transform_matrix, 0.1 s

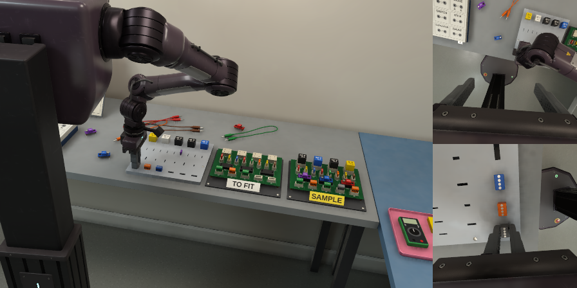R 330 -133 15, 0 0 -100, -99 13 0, 15. L 304 -52 415, 0 0 -100, 0 -100 0, 110. Base. Camera -820 -421 824, 85 1 -52, 5 -100 6
right matrix: -0.126 -0.992 0.002 0.330 -0.992 0.126 0.003 -0.133 -0.004 -0.002 -1.000 0.015; gripper: 0.015
left matrix: 1.000 0.000 -0.002 0.304 0.000 -1.000 0.003 -0.052 -0.002 -0.003 -1.000 0.415; gripper: 0.110
base: 0.000 0.000 0.000

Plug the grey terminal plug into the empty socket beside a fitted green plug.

right matrix: -0.125 -0.992 0.003 0.330 -0.992 0.125 0.003 -0.133 -0.003 -0.003 -1.000 0.015; gripper: 0.000
left matrix: 1.000 0.000 -0.002 0.304 0.000 -1.000 0.002 -0.053 -0.002 -0.002 -1.000 0.415
